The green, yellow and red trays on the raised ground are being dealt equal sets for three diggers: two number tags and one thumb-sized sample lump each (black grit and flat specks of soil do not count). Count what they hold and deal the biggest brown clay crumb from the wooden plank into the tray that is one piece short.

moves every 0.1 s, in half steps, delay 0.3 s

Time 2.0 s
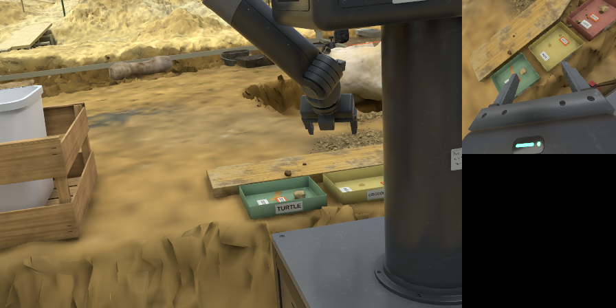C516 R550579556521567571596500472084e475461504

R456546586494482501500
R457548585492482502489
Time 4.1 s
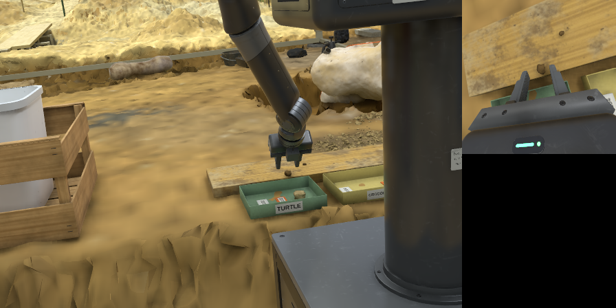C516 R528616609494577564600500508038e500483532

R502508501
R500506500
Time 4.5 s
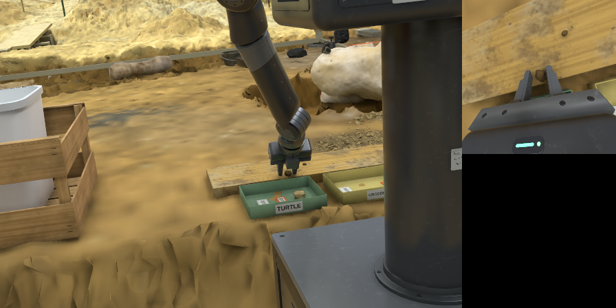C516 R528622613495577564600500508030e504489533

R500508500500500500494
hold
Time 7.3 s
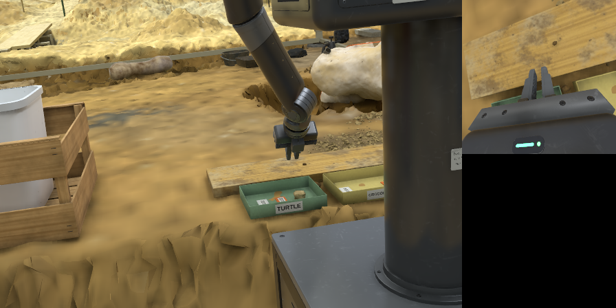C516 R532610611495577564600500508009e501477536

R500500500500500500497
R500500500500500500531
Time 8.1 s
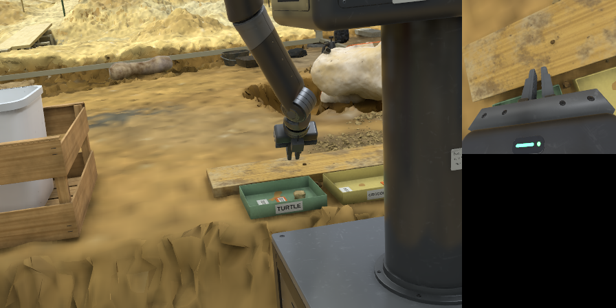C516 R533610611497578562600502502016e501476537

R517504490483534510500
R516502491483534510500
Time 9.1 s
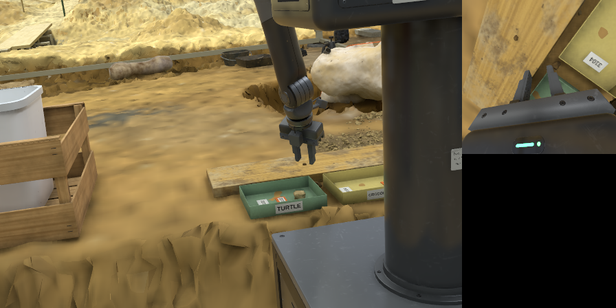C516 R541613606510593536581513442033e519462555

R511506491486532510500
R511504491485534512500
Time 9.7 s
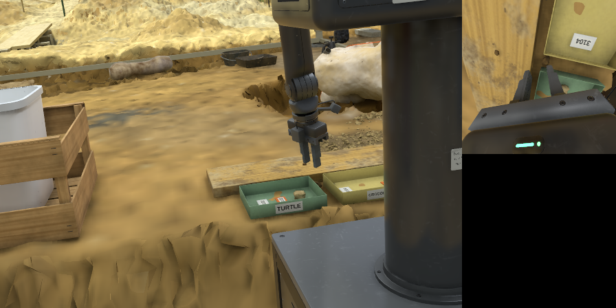C516 R545614603508598516553510416033e534460563

R506508492487528508500
R503508495490522508500e519512503
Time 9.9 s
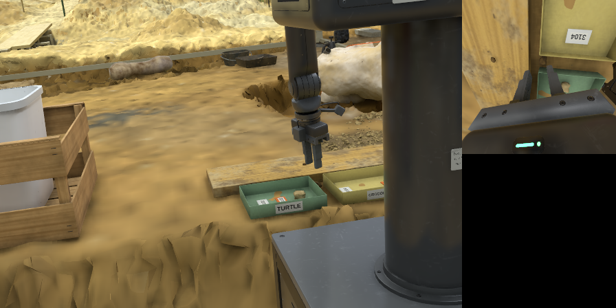C516 R546615602506599510542507409033e540460565

R502506497494514506500e512510501
R502502501496508502500e507506500
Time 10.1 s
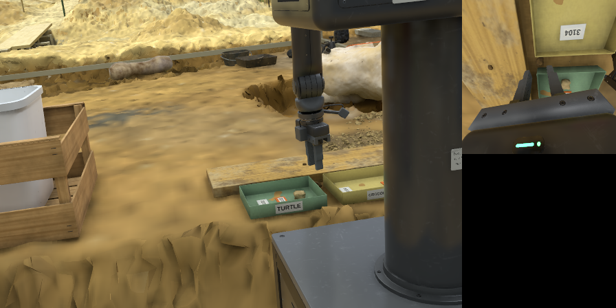C516 R547616602503600504531503405033e545461566

hold
hold
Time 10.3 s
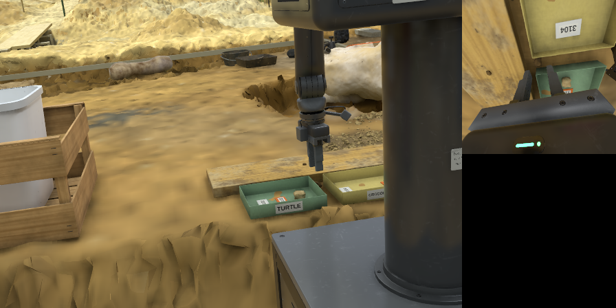C516 R547617601500600501524501403033e547462566

hold
R499508502500500500497
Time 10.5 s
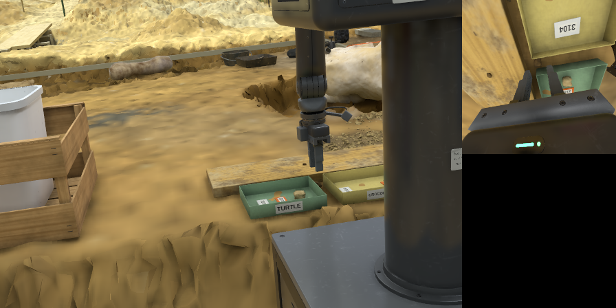C516 R547617601500600500521500402033e548463567

R498520503
R499532502
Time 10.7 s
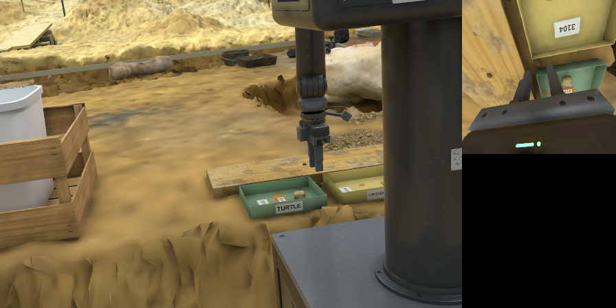C516 R547617601500600500521500402033e548463567

R499540502
R499542502
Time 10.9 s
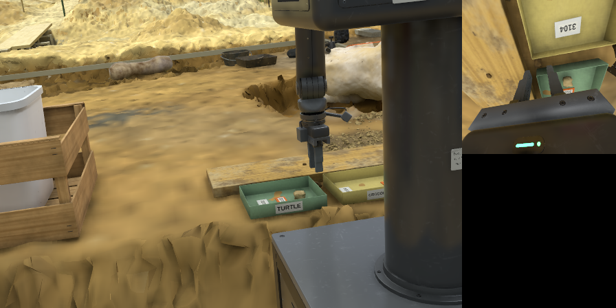C516 R547618601500600500521500402033e548464566

R499538502
R500528500
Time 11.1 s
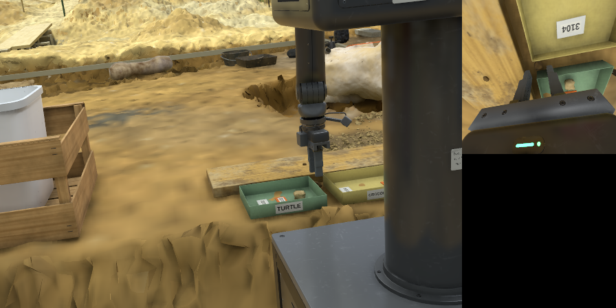C516 R547622601500600500521500402031e548468566

R500518500
R500510500
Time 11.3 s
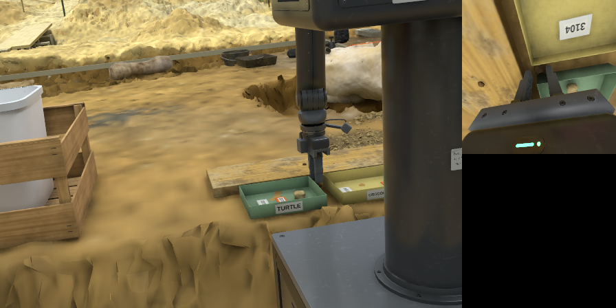C516 R547626602500600499521499402030e548473564

R500508500
R500504500
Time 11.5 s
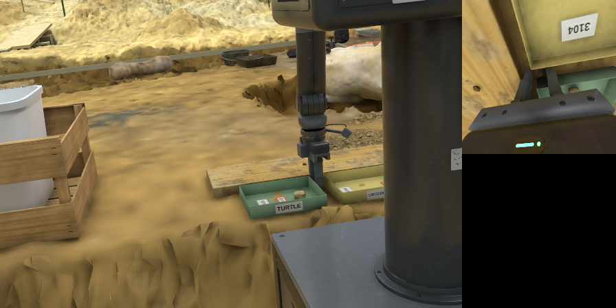C516 R547629602500600500521500402030e548477563

hold
R500500500500500500494
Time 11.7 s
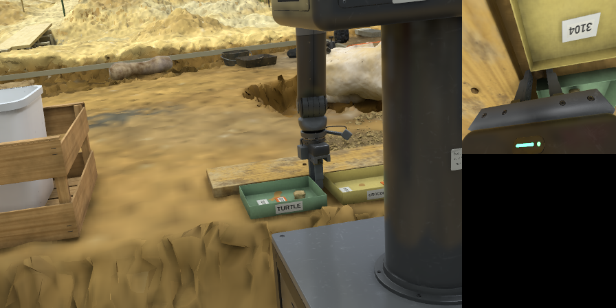C516 R547630601500600500521500402030e549478562

hold
hold
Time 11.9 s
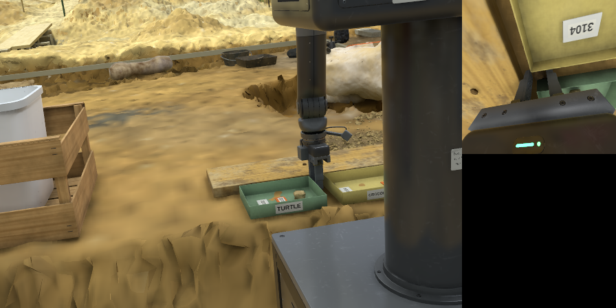C516 R547631601500600500521500402030e549479562

hold
hold
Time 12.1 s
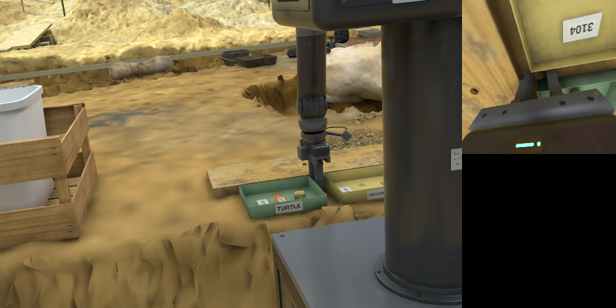C516 R547631602500600500521500402030e549479562

R500498500500500500494
hold
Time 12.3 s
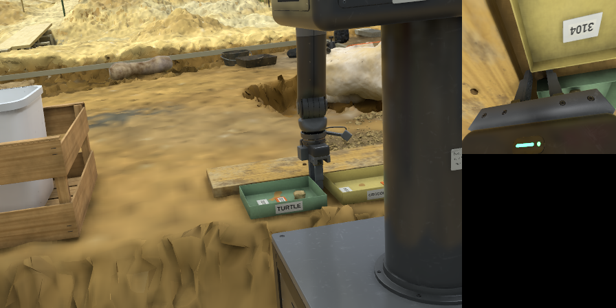C516 R547631602500600500521500402027e549479562

R500500500500500500494
hold
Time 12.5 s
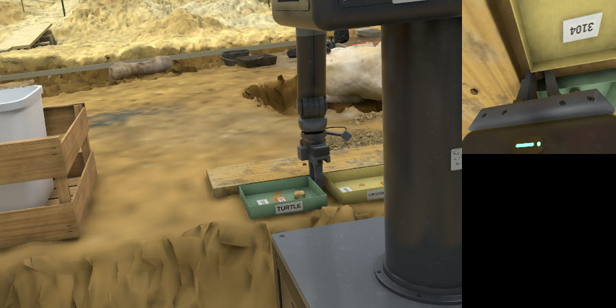C516 R547631602500600500521500402020e549479562

R500500500500500500494
hold
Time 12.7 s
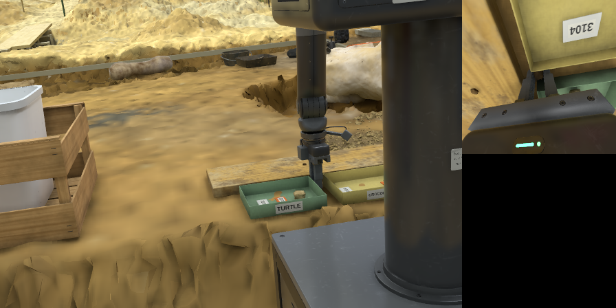C516 R547631602500600500521500402019e549479562

hold
R500494500
R500484500
R500468500
R500456500
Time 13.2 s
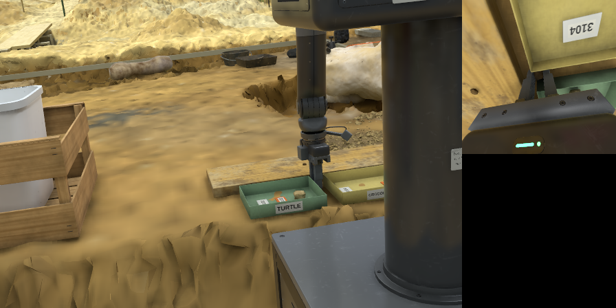C516 R547631602500600500521500402019e549479562

R500450500
R500452500
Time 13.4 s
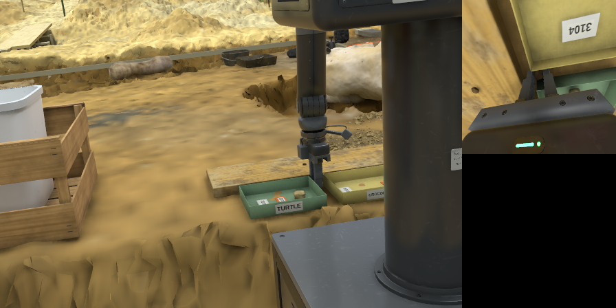C516 R547629602500600500521500402019e549477563

R501462498
R501474498
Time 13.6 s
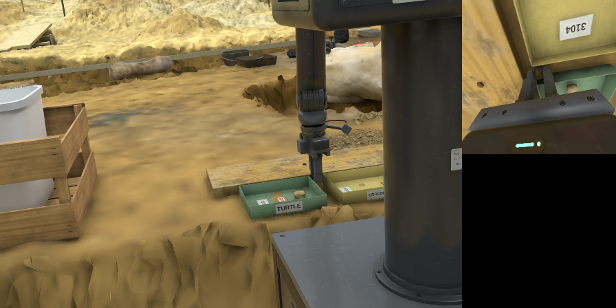C516 R547625602500600500521500402019e548472564

R500486500
hold
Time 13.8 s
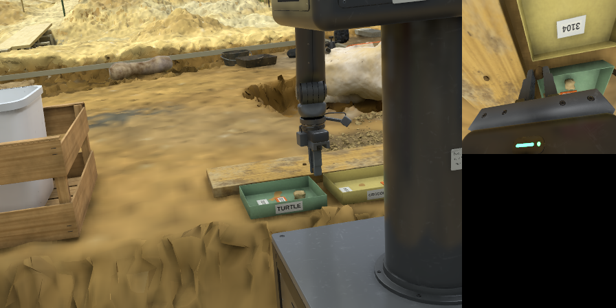C516 R547619602500600500521500402019e548466566

R500500500
hold
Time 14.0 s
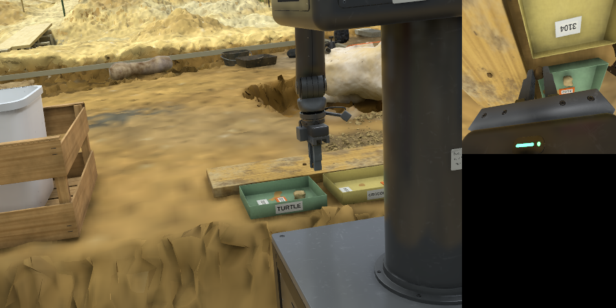C516 R547616601500600500521500402019e548463567

hold
R506496499504496498500
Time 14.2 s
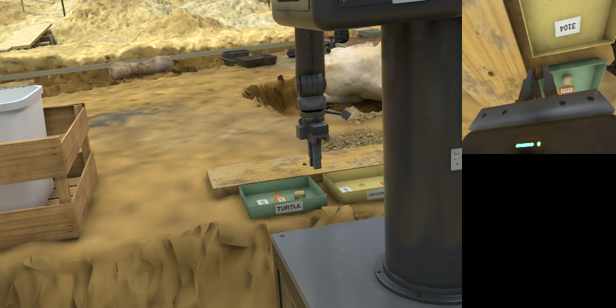C516 R547616602500600500521500402019e548462567

R513494495506490494500
R527490489508482488500
R538488487511476483500
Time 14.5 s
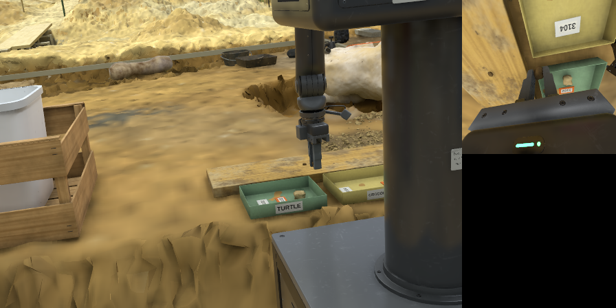C516 R547616602500600500521500402019e548462567

R543486486514472483500
R543486483514470483500
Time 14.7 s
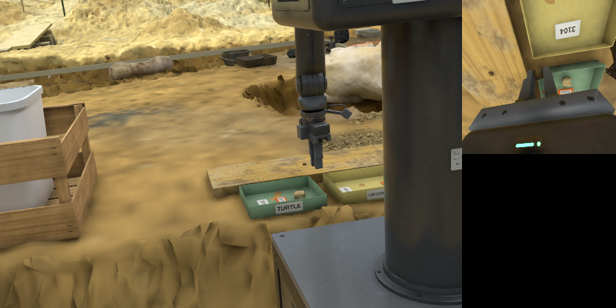C516 R548615601502600502525502403019e547461567

R546490483515470481500
R544494484515472481500
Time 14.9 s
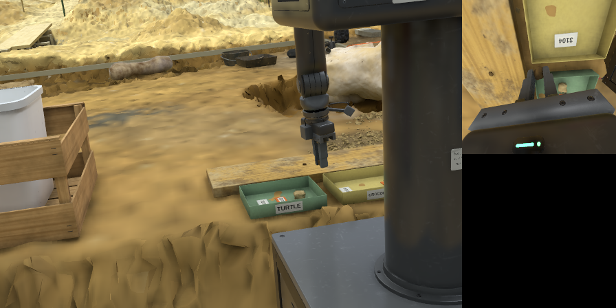C516 R552614600507600506533504406019e544459566

R543496483515472481500
R543498483515472481500e449522475
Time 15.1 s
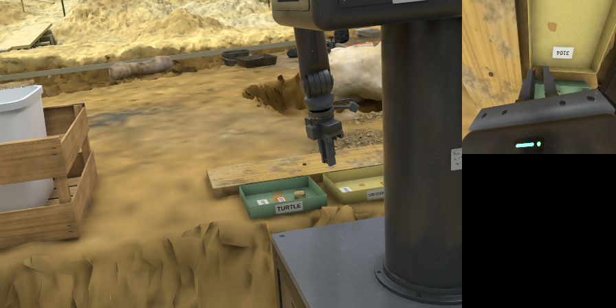C516 R557613598512598513544506410019e540457565

R542502485515472481500
R543506486513472480500
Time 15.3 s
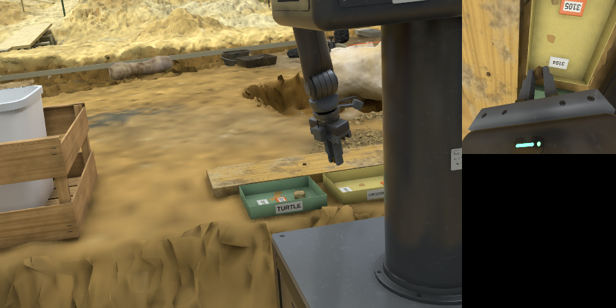C516 R562612596517597520554508416019e535458564

R539510485515470481500
R538516487514470483500
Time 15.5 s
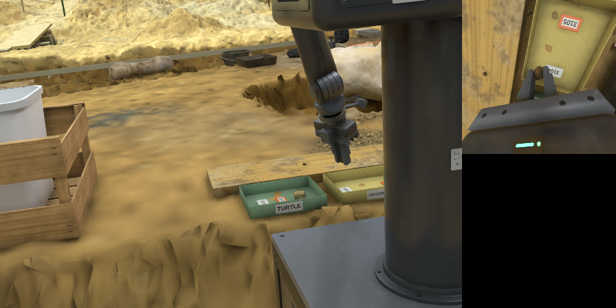C516 R566612594521594527563508423019e530460561

R534522489514472483500
R528528490515472481500
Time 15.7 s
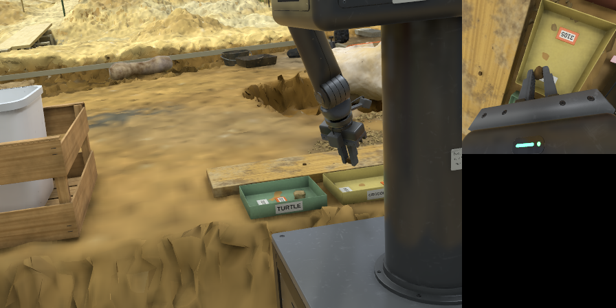C516 R571613593524591534571507430019e524464558

R519534493514474483500
R514536497512478486500
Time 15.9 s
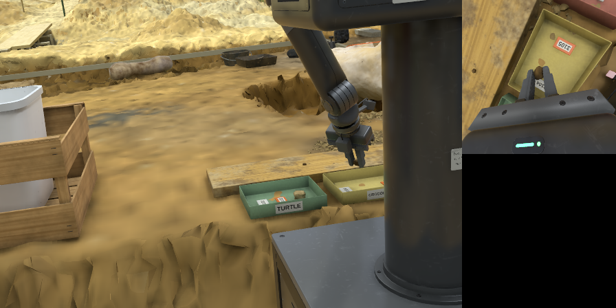C516 R575614591526587541579506439019e520471553

R507532497507488493500
R502524497
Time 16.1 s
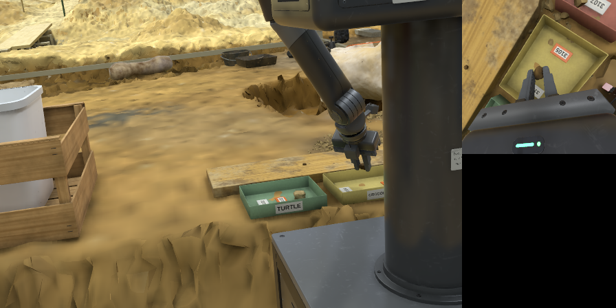C516 R578617590527583548585503448019e515480547

R501524498
R500524500e513518499
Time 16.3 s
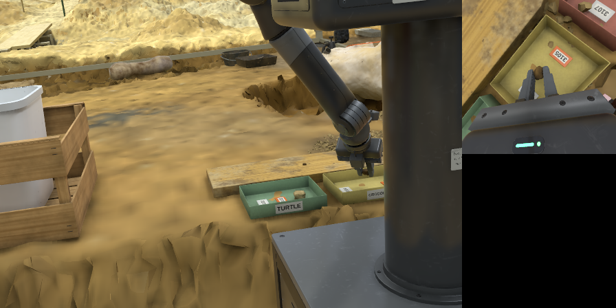C516 R580621590527580554589500455019e513489540

R500520500
R500512500
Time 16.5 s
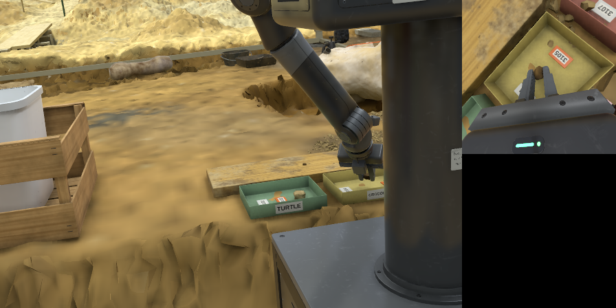C516 R580624589527579556590500457019e513492538

hold
hold
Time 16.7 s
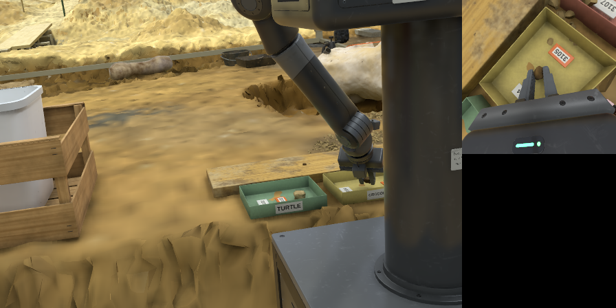C516 R580627589527579556590500457019e514495537

hold
R500500500500500500518
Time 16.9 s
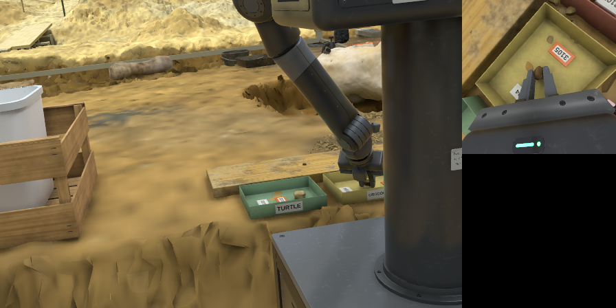C516 R580628589527579556590500457019e515496537

hold
hold
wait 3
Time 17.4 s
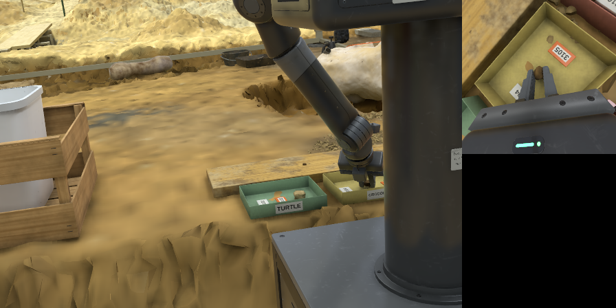C516 R580628589527579556590500457019e515496537

hold
hold
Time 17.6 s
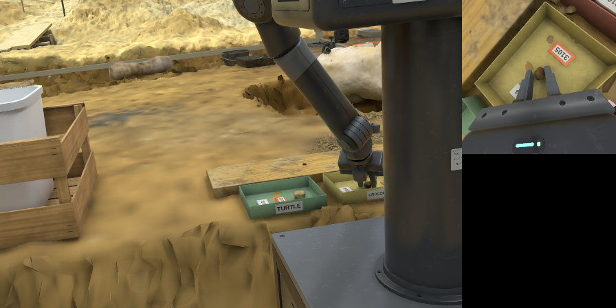C516 R580628589527579556590500457029e515496537

R499492497500500500509
R498478496
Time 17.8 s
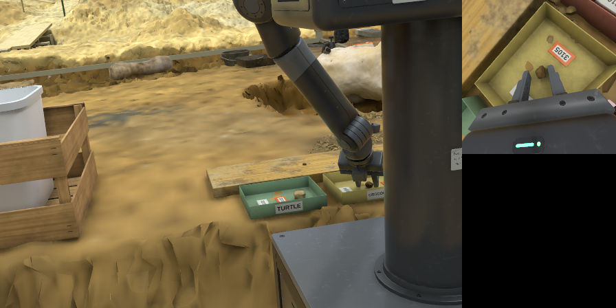C516 R580628589527579556590500457037e515496537

R493456488500500500510
R490428479
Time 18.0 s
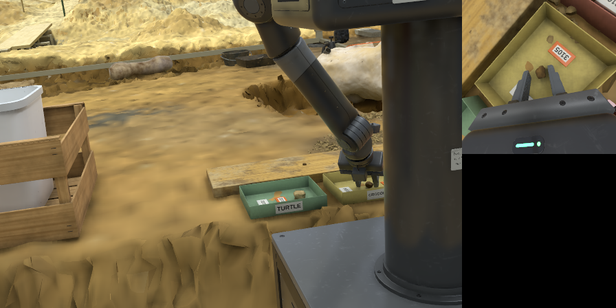C516 R580628589527579556590500457041e515496537

R486410471500500500506
R485406466e458418508
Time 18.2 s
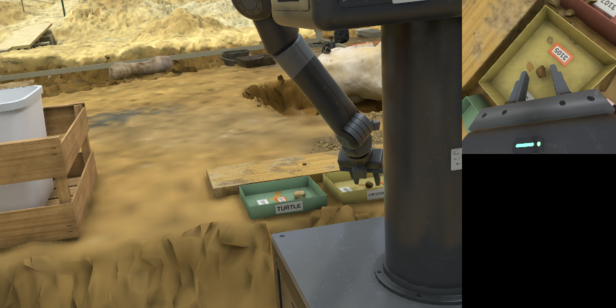C516 R580625589527579556590500457050e514494538

R485420468
R488444475
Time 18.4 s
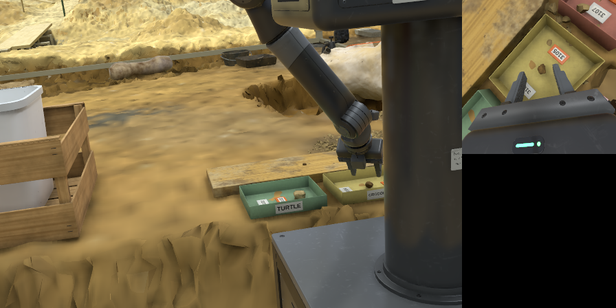C516 R579617586527579556590500457059e510488538

R494468484
R497486493
